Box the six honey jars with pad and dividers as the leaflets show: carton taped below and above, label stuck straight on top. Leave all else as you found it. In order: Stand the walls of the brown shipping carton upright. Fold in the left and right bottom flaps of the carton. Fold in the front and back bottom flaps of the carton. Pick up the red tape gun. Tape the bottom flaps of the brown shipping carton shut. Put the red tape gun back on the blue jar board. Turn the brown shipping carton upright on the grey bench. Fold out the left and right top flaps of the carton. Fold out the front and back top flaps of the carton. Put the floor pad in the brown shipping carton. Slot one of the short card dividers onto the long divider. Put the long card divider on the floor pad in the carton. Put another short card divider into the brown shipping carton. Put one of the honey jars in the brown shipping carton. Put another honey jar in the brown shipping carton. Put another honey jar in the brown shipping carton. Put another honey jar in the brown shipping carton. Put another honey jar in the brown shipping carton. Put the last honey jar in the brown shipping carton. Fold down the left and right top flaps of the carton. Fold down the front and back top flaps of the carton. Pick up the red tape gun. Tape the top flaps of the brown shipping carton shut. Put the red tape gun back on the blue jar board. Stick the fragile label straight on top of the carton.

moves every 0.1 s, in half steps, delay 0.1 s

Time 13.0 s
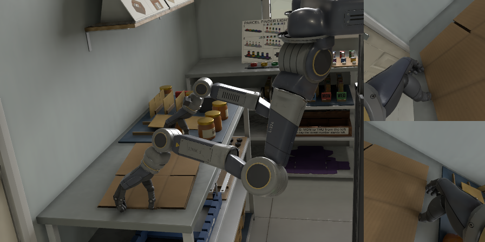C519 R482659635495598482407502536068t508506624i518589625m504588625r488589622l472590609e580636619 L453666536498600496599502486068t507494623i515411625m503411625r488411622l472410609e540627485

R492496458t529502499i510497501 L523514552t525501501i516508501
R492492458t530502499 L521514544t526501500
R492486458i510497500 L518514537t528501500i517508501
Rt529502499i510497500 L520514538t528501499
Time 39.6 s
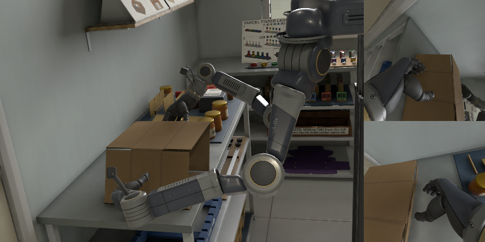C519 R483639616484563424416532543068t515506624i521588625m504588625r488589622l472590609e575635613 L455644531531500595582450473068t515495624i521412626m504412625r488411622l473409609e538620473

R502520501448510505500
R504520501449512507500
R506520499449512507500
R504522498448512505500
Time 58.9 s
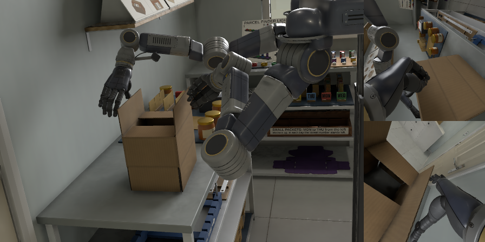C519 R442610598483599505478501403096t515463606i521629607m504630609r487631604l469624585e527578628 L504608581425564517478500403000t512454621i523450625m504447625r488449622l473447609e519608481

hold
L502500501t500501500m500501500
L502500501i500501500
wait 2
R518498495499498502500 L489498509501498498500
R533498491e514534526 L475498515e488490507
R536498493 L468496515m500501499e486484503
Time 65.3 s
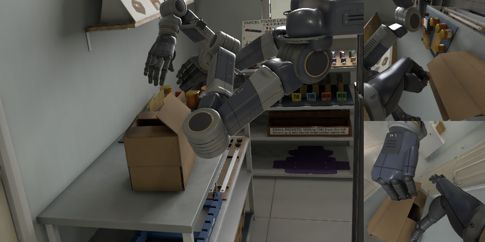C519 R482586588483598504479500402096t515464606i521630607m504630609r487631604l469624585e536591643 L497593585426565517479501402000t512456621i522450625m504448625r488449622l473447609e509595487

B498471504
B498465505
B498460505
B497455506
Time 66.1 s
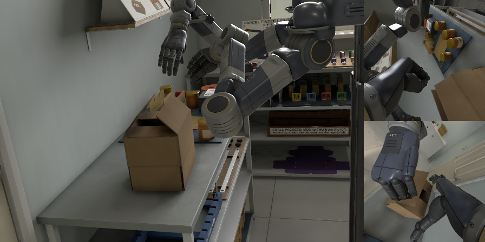C519 R492586618483598503483500402096t515464606i521630607m504630609r487631604l469624585e543591674 L507593615425565514482501402000t512456622i522450626m504448625r488449622l473447609e522595517

B497436509
B496433510
B496431510
B496430509
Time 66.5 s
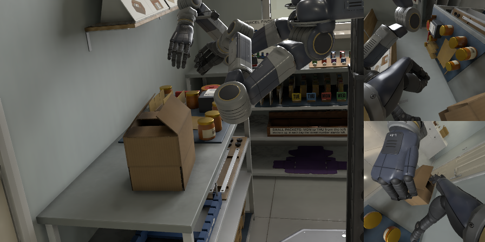C519 R499586642483598503485500401096t515464606i521630607m504630609r487631604l469624585e548591699 L514593639425565512485501401000t512456622i522450626m504448625r488449622l473447609e531595542

B496429509
B496428510
B497428510
B497429510
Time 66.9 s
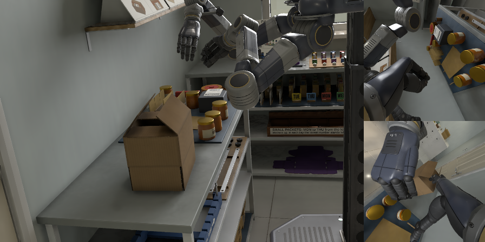C519 R506586669482598502488500401096t515464606i521630607m504630609r487631604l469624585e554591727 L521593667424565510488501401000t512456622i522450626m504448625r488449622l473447609e541595570

B496430510
B496431510
B497433509
B497436509
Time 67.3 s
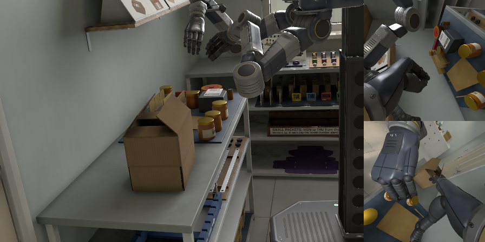C519 R512586696482598501491500400096t515464606i521630607m504630609r487631604l469624585e558591756 L527593694424565507491501400000t512456622i522450626m504448625r488449622l473447609e550595598

B496439509
B496442508
B497446507
B498450507
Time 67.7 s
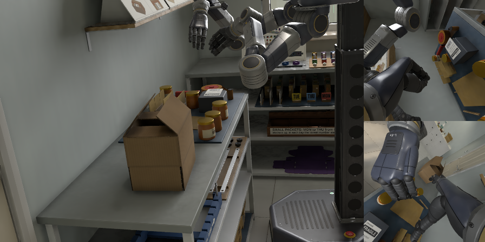C519 R516586720482598501494500400096t515464606i521630607m504630609r487631604l469624585e561591781 L531593719424565505493501400000t512456622i522450626m504448625r488449622l473447609e558595623

B498455506
B498460506
B498465505
B498470504
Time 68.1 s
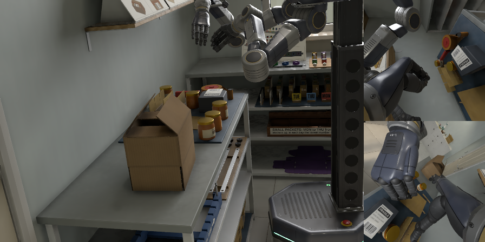C519 R519586738482598500496500400096t515464606i521630607m504630609r487631604l469624585e562591799 L534593737424565504495500400000t512456622i522450626m504448625r488449622l473447609e562595641

B498475503
B499481503
B499487502
B500494501
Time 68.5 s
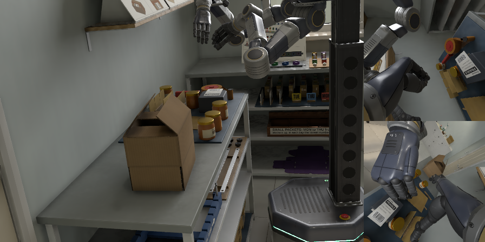C519 R521586748482598500497500400096t515464606i521630607m504630609r487631604l469624585e563591810 L536593747424565503497500400000t512456622i522450626m504448625r488449622l473447609e565595652

hold
Lt501499500
hold
hold
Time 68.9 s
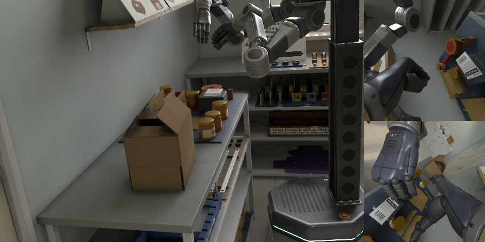C519 R521586749482598500497500400096t515464606i521630607m504630609r487631604l469624585e563591811 L536593748424565503497501400000t512456622i522450626m504448625r488449622l473447609e565595653

hold
hold
hold
hold
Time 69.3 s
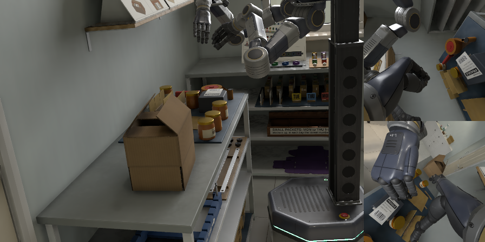C519 R521586749482598500497500400096t515464606i521630607m504630609r487631604l469624585e563591811 L536593748424565503497501400000t512456622i522450626m504448625r488449622l473447609e565595653

Rt500501501i500499501
Rt500505505i500494506m500497503r500498502 Lt500499500
Rt500512511i500486512m500490509r500493507l500498503
Rt500519514i500480514m500484513r500489510l501493507
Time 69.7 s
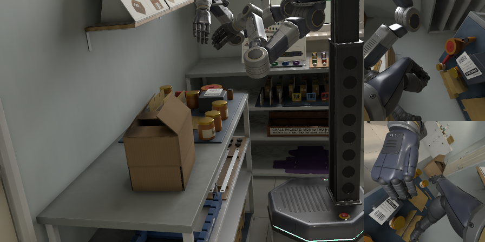C519 R521586749482598500497500400096t515467609i521627611m504628611r487630606l469624585e563591811 L536593748424565503497501400000t512456622i522450626m504448625r488449622l473447609e565595653

Rt500519511i500486509m500482512r500480514l502486514
Ri500489505m500487507l502484513
Rm500492503r500488506
Rl501494504
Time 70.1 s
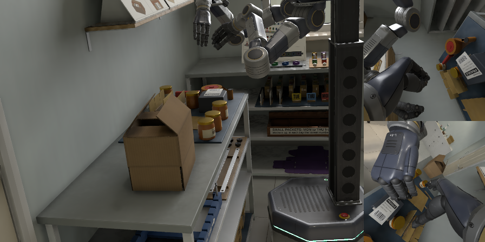C519 R521586749482598500497500400096t515487623i521608623m504609624r487610620l472607601e563591811 L536593748424565503497501400000t512455622i522450626m504448625r488449622l473447609e565595653

Rr500498501
hold
hold
hold
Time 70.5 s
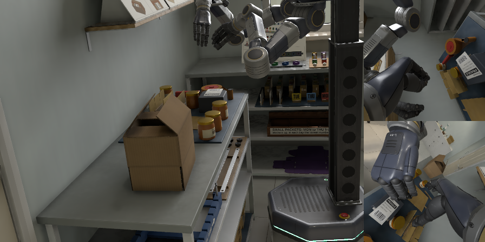C519 R521586749482598500497500400096t515488623i521606624m504606625r487607622l472603603e563591811 L536593748424565503497501400000t512455622i522450626m504448625r488449622l473447609e565595653

R491536530499504497500t500504502i500495502m500495501r500495500l500498501 L496496481506488492500
R482576562499508494500t500509502i500491502m500494501r500496500l500496502 L489494459512474486500
R478590575498510492500t500509501m500494500r500496500l500496502 L486494454514470483500
R476586574498510492500t500508501i500492500m500492500r500492500l499495502 L486492454512470482500
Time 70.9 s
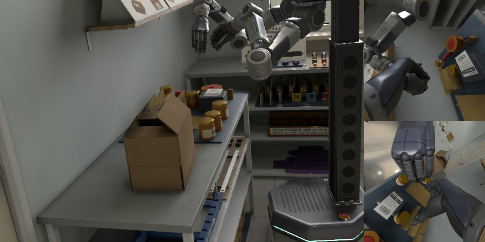C519 R518597757485599500493499400092t515493624i521599626m504601626r487603622l473598606e567597815 L534593742428570498509506401000t512455622i522450626m504448625r488449622l473447609e567596652

R476586574500508493500t500508500i500497499m500495500r500490500l499496502 L487492452512470482500
R478586572500508493500t500506499i500494499m500492500r500489500l500495502 L487492452512468482500
R478588572500510493500t500505499i500496500m500495500r500496500l500497501 L487494452511468483500
R478588572500510493500t500509499i500492500m500492500r500493500l500495501 L485494451513470485500
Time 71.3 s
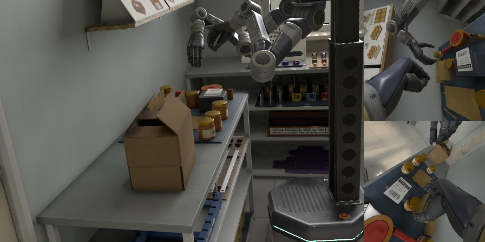C519 R513617773492600500486499401074t515503625i521591625m504593625r487591622l473591609e575607821 L531592731441580490534513407000t512455622i522450626m504448625r488449622l473447609e570598649

R478586572499508494500m500490500r500495500l500495500 L485492451514470483500
R478586572499508494500i500492500r500492500l500495500 L485492451512470482500e507494486
R478586572500510493500t500504500m500494500r500494500l500496500 L485492451512470482500
R479580566500510493500t500504500i500495500m500495500r500495500l500495500 L485492451511470483500
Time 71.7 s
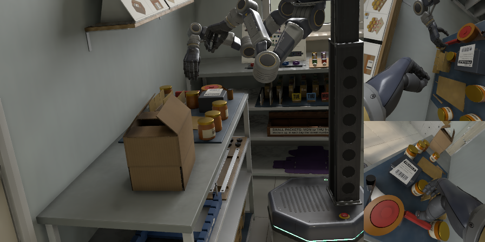C519 R507637790498600500479499402056t515512624i521583625m504582625r488583622l473584609e581612824 L528591720455588486556516419000t512455622i522450626m504448625r488449622l473447609e572598646

R487548540t500504500i500495500m500495500r500495500l500496500 L485494451511470483500
R498512513t500499500i500499500m500499500 L487494452514470483500
Rt500509499i500495499m500498499 L486494449514470483500
Rt500502500i500498500m500499500l500499500 L486494449511470483500
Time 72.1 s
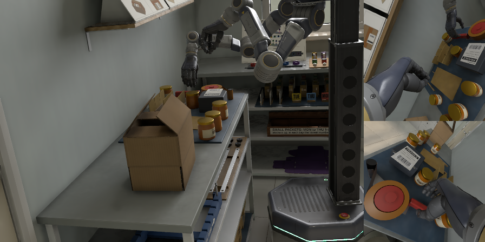C519 R505646797500600500476500403049t515515624i521578625m504578625r488578622l473580609e582612825 L525590709471595488575515436000t512455622i522450626m504448625r488449622l473447609e574598644

R501498498t501509500i500495500m500497500 L485492451511470483500
Rt500498501i500501501m500499501 L485492451514470483500
L486494449512470482500e506482480
Ri500502500m500501500 L485494448511470483500e513470467
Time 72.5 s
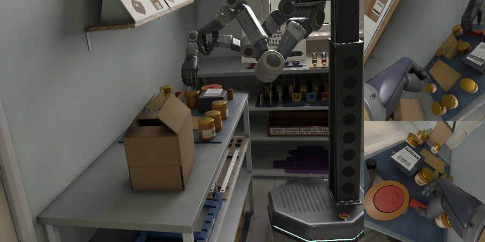C519 R505645797500600500476500403041t515520624i521575626m504576626r488577622l473579609e582612825 L521589698486599493589509456000t512455622i522450626m504448625r488449622l473447609e575597643

Rt500498500 L485494448513470485500e514468469
L488494453513472485500e514466469
R503500499 L493496471507484490500e509476480
Le502490494
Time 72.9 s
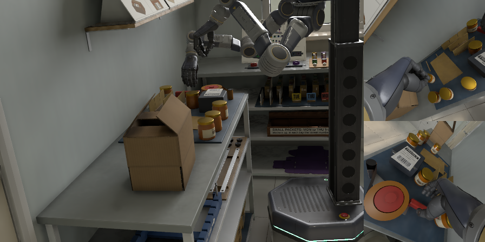C519 R505645797500600500476500403045t515517625i521576625m504577625r488577622l473579609e582612825 L518588687499600500597501477000t512455622i522450626m504448625r488449622l473447609e578590636

hold
hold
R503522502e502500504
R505544503
